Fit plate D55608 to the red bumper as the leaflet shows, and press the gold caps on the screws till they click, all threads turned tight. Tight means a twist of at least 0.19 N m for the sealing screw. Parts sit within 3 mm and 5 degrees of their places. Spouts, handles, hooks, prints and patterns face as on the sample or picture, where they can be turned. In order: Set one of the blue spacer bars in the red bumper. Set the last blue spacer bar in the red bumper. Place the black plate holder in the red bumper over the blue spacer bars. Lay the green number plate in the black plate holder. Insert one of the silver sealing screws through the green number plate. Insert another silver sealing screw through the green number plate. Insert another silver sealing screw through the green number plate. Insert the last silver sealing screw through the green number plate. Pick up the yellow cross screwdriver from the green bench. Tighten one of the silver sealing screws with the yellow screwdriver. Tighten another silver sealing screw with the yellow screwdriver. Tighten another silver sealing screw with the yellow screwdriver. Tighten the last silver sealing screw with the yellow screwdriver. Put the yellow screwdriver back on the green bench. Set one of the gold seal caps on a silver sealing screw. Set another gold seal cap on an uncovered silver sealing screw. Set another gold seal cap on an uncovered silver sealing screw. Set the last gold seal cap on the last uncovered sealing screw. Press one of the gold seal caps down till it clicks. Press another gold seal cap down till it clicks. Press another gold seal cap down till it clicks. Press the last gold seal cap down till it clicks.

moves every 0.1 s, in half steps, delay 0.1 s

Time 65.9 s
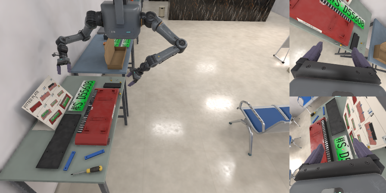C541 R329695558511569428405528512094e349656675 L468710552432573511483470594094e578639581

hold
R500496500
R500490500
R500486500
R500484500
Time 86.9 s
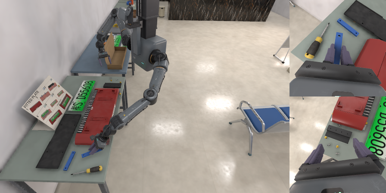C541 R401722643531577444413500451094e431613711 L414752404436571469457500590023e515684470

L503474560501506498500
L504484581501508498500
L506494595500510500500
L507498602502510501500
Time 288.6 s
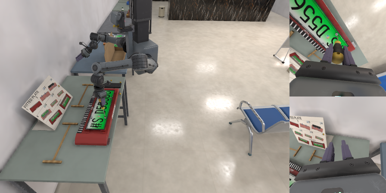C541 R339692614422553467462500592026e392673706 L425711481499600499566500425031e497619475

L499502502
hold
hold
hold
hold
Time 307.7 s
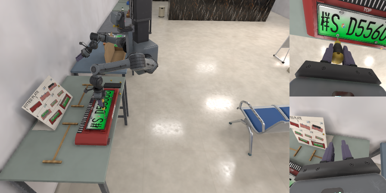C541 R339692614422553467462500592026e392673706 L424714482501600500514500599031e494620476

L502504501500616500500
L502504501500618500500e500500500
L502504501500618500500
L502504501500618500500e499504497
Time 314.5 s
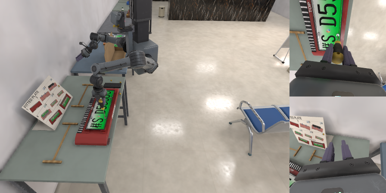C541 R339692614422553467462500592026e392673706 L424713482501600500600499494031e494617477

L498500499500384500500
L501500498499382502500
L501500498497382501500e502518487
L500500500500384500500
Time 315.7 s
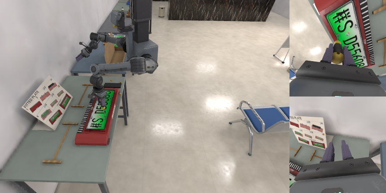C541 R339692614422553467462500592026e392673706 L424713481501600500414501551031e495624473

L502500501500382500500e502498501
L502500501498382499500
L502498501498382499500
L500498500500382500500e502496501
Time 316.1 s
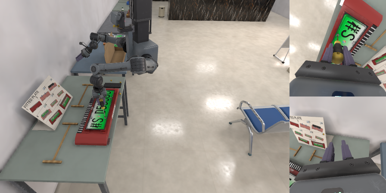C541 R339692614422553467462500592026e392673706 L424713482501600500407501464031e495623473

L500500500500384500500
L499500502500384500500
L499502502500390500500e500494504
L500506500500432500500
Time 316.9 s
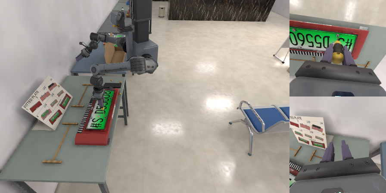C541 R339692614422553467462500592026e392673706 L424714482501600500483500401031e495622473

L501502498500616500500
L500502500500616500500
L500504500500618500500e498500499
L500504500500618500500
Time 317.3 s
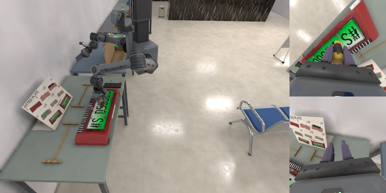C541 R339692614422553467462500592026e392673706 L424714482501600500414501449031e494619476

L500502500500618500500e500500500
L500502500500618500500e500506496
L500504500500616500500
L498504499500616500500e499504497
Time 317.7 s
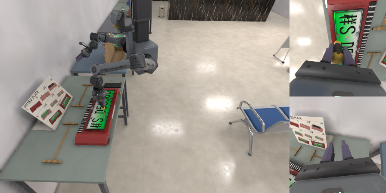C541 R339692614422553467462500592026e392673706 L424714482501600500407501536031e494620475

L500504500500618500500
L500504500500618500500e500502500
L500504500500618500500e500506496
L500504500500618500500
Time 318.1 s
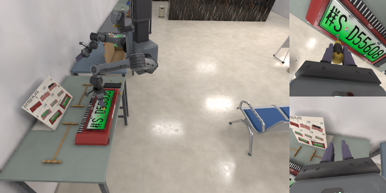C541 R339692614422553467462500592026e392673706 L424714482501600500470500595031e494619476

L500502500500618500500e499504497
L501504503500616500500
L502504501500616500500e500500500
L502504501500618500500e501504498
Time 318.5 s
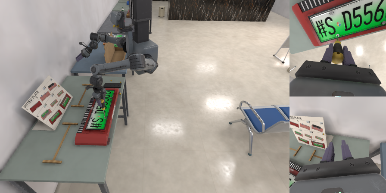C541 R339692614422553467462500592026e392673706 L424714482501600500555499583031e494619476

L502504501500618500500e500506496
L502504501500618500500
L502502501500610500500
L500502500500568500500e499494506
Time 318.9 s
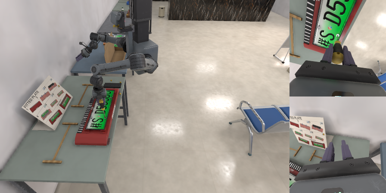C541 R339691614422553467462500592026e392673706 L424714482501600500600499509031e494619476

hold
hold
L500502500500500500500
hold
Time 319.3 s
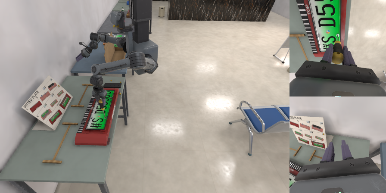C541 R339692614422553467462500592026e392673706 L424714482501600500598499479031e494618477

hold
L500496500
L500490500500492500500
L500490500500450500500
L498496499500406500500
L498500499500386500500e500520487
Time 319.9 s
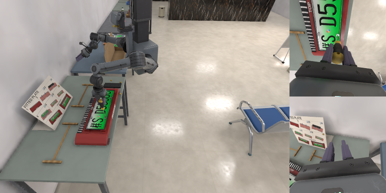C541 R339692614422553467462500592026e392673706 L424713482501600500600499495031e494618477

L499500497498382499500
L499498497498382499500e500520487
L498498499499384502500
L500500500499384502500
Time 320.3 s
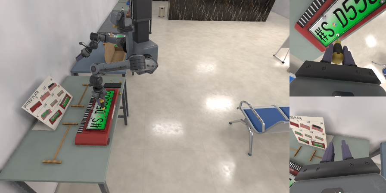C541 R339692614422553467462500592026e392673706 L424713482501600500568499573031e494622474

L501500498498382499500e500500500
L501500498498382499500
L500498500500382500500e500498500
L501500498500384500500
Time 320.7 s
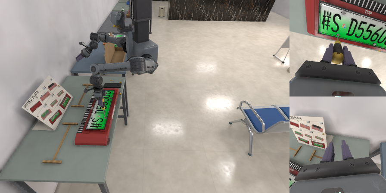C541 R339692614422553467462500592026e392673706 L424713482501600500485500599031e494623473

L501500498500382500500
L502500501500382500500e501498503
L502500501498384499500
L500498500498382499500
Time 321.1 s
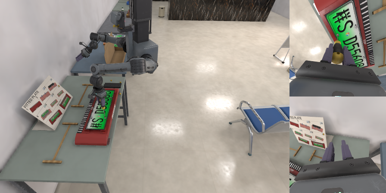C541 R339692614422553467462500592026e392673706 L424713482500600500414500551031e495624473

L500498500500382500500e501494503
L502500501500382500500
L502500501498382499500
L502500501500382500500e502498501
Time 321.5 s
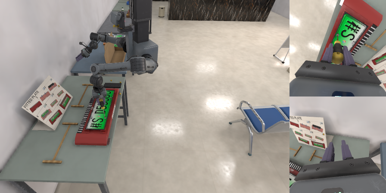C541 R339692614422553467462500592026e392673706 L424713482501600500407501464031e495623473

L500500500500384500500
L499500502500382500500e499496502
L499500502500390500500
L500504500500432500500
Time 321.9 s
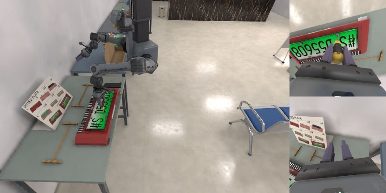C541 R339692614422553467462500592026e392673706 L424713482501600500469500405031e495623473

L500510500500484500500
L500508500500544500500
L500504500500588500500
L501504498500606500500e499492506
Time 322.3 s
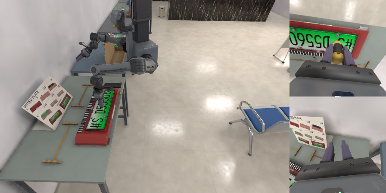C541 R339692614422553467462500592026e392673706 L424714482501600500484500401031e495623473

L501506498500610500500
L501506498500612500500
L500506500499612502500
L500506500499612502500e498502499
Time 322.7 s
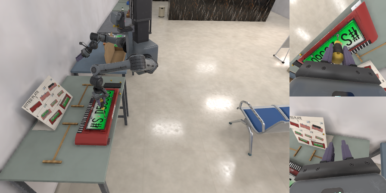C541 R339692614422553467462500592026e392673706 L424714482501600501416501445031e494620475

L500506500500612500500e498508495
L500506500500610500500
L500506500500602500500e499506497
L500506500499564502500
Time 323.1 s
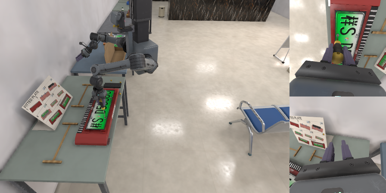C541 R339692614422553467462500592026e392673706 L424715481501600500403501526031e494619476

L501506498499524502500
hold
L500506500
L500506500500502500500
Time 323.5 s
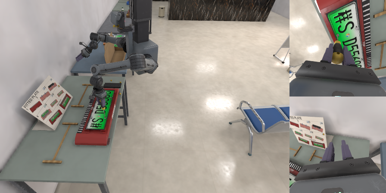C541 R339692614422553467462500592026e392673706 L424715481501600501415500553031e494620475

L500506500500524500500
L500506500499548502500
L500506500499558502500e499498502
L499506502499560502500e499512493
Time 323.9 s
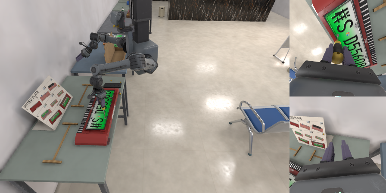C541 R339692614422553467462500592026e392673706 L424715481501600501427500568031e494619476

L499506502499560502500
L500506500500562500500e498502499
L500506500500562500500
L500506500499560502500e499504497
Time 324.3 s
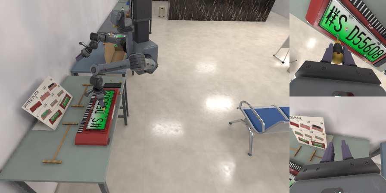C541 R339692614422553467462500592026e392673706 L424715482501600501465500594031e494620476

L502506501499562502500e502512492
L500500500500492500500e499498502
hold
hold
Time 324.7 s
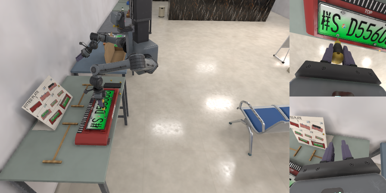C541 R339692614422553467462500592026e392673706 L424715482501600501489500599031e494620476

L500500500500500500500
hold
L500500500500502500500
L502504501500516500500
L502508501499532502500e503506495
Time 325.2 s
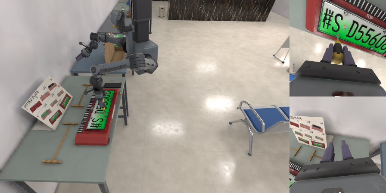C541 R339692614422553467462500592026e392673706 L424715482501600500486500599031e494619476

L502508501499538502500e504516488
L502508501499532502500e503514490
L502508501499520502500
hold
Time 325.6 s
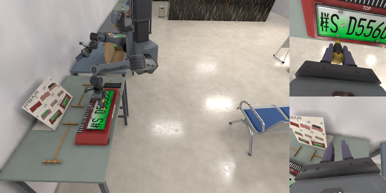C541 R339692614422553467462500592026e392673706 L424715482500600500509500600031e494620475

hold
L500508500500510500500
L500508500500516500500
L502508501500516500500
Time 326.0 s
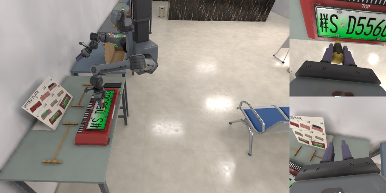C541 R339692614422553467462500592026e392673706 L424715482501600500514499599031e494620475

L502508501499514502500
hold
hold
R500498500
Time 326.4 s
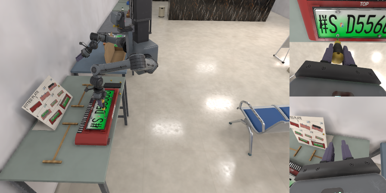C541 R339692614422553467462500592026e392673706 L424715482500600500519500598031e494620475

R500490500e500492500 L500498500e499496497
R500476500e500476500 L500484500e499480497
R500462500e500462500 L500462500500506500500e499460502
R499450497e499456497 L498438499e499448506
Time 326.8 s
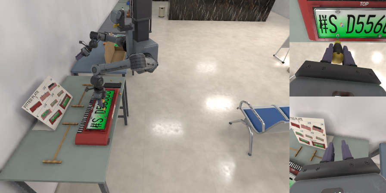C541 R339688614422553467462500592026e392671706 L424714482499600500520500598031e494619474

R499448497e497454496 L497432496e499446506
R500454500e498456499 L500452500e499456502
R502458501e500458500 L501460503e499458502
R500462500e500460500 L500464500500498500500e498460499
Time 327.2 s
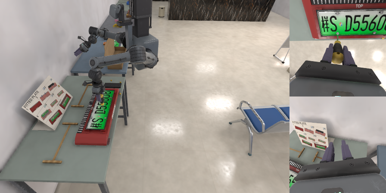C541 R339677614422553467462500592026e391661706 L424701482500600500522500598031e495608475

R500470500e504462504 L500470500e497464496
R500486500e504474504 L500484500e497480496
hold
hold
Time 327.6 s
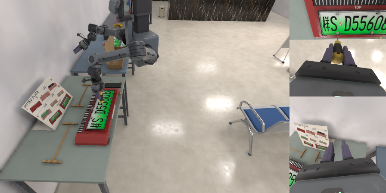C541 R339672614422553468462500592026e392653706 L424696482500600500521500598031e494600475

hold
hold
hold
B498500495
B495499485
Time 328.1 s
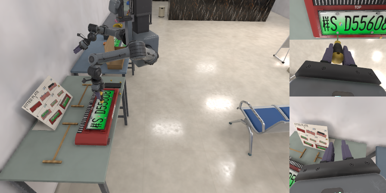C541 R339672614422553467462500592026e392653706 L424696482500600500521500598031e494601475

B490497472
B485496459
B481496448
B479496440
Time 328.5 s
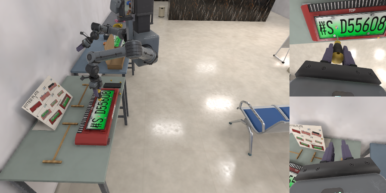C541 R343672629419553474469500595026e404653717 L417695491500600500529500596031e487601478

B476495433
B474495428
B474495425
B474495425
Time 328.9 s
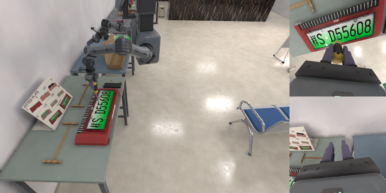C541 R360672665416553491489500599026e437653740 L405696515500600500548500588031e471601489

B474495428
B475495432
B478495438
B481496446
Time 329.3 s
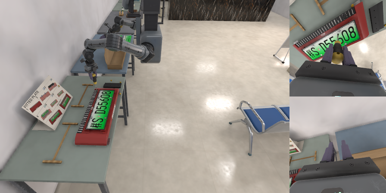C541 R387672701416553509511500599026e478653756 L397696544500600500566500575031e455601504

B485497457
B489498468
B494498481
hold
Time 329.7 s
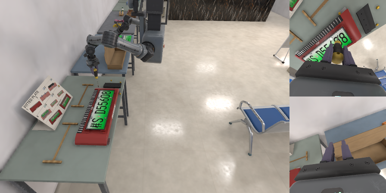C541 R407672720418553521525500597026e505653762 L396696563500600500576500565031e447601515

hold
hold
hold
hold
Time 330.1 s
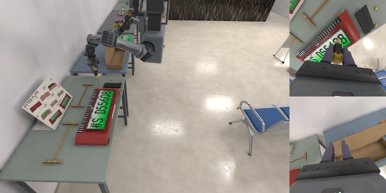C541 R408672721418553522526500597026e507653762 L395696565500600500576500564031e447601516

hold
hold
L500502500500498500500
L501506498500494500500
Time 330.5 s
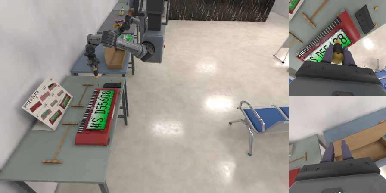C541 R408672721418553522526500597026e507653762 L395696565500600500576500565031e447601516

L504510496500482500500
L510514494500464500500
L514514489500442500500
L519512485500424500500
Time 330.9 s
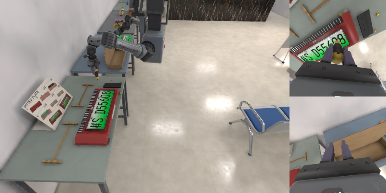C541 R408672721418553522526500597026e507653762 L397698564500600500561500579031e447602515

L524512483500410500500e506524470
L524510483500402500500e509526469
L525510481499400497500e512518472
L525508481499400497500e516502481
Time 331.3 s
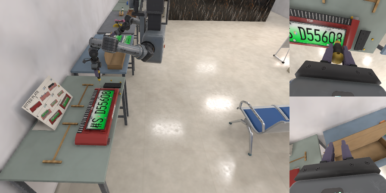C541 R409672721418553522526500597026e507653762 L402701560500600500497500600031e449607508

L524508483500398500500e517502479
L527510482500398500500e519500480
L527510482500398500500e518500482
L526508484498400499500
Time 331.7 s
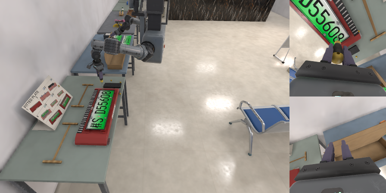C541 R408672721418553522526500597026e507653762 L407703556500600500428500569031e452608503

L526510484498398499500
L526510484500398500500e518510478
L527510482500398500500e522504479
L525508481500398500500
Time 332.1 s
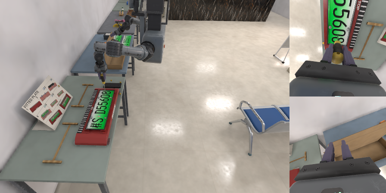C541 R408672721418553522526500597026e507653762 L413705552500600500400500499031e456610499

L524508483501400498500
L526510484501400498500
L525510486500398500500e519504485
L525510486498398499500
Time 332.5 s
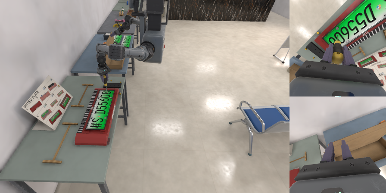C541 R408672721418553522526500597026e507653762 L419707549500600500429500430031e460613494

L523510485500402500500
L523510485500410500500
L518510487500426500500
L513510491500444500500
